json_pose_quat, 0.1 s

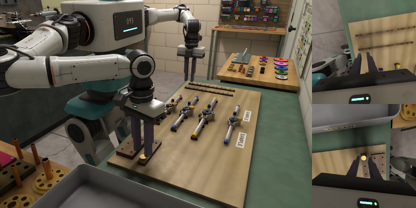R 379 -322 64, 0 0 -100, -97 25 0, 33. L 315 277 77, 0 0 -100, 100 2 0, 21. Base. Camera 656 -789 483, -40 80 -45, 89 45 0
{"right": {"position": [0.379, -0.322, 0.064], "rotation": [0.001, 0.612, -0.791, 0.000], "gripper": 0.033}, "left": {"position": [0.315, 0.277, 0.077], "rotation": [0.000, -0.700, -0.714, 0.000], "gripper": 0.021}, "base": [0.000, 0.000, 0.000]}

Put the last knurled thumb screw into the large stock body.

{"right": {"position": [0.379, -0.323, 0.059], "rotation": [0.001, 0.615, -0.788, 0.000]}}
